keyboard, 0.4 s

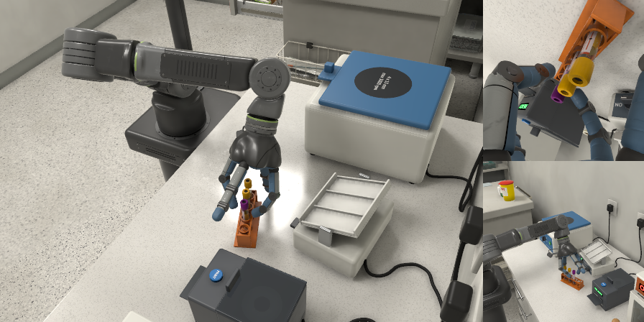R -50 648 558, -26 85 -46, 88 0 -48, 32, tips 0 -24 147, 112 0 131, 0 24 146, -112 0 131. Camera 1628, -6 69 73, 100 9 0

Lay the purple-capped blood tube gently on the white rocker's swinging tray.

> x9 thumb 0 5 0 index -1 0 1 middle 0 -4 0 ring 1 0 1
